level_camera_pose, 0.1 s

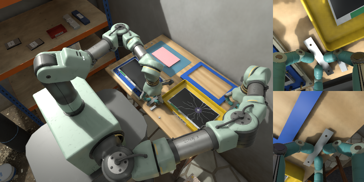R 421 821 458, -1 100 1, 69 2 -72, 20, tips 0 -18 132, 15 9 132, -15 9 132. L 26 821 521, 1 100 -1, 66 -2 -75, 21, tips 0 20 132, 15 -9 132, -15 -9 132. Base. Camera 1644, -6 82 58, 100 8 0
R605705364499600501569502428020t500500500i500500500m500500500 L506705380501600499566498425021t500500500i500500500m500500500 B500500500

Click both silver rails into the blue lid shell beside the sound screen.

R605705364499600501569502428002t500503498i496497497m504497498 L507705380501600499566498425015t500498499i496503497m504502497
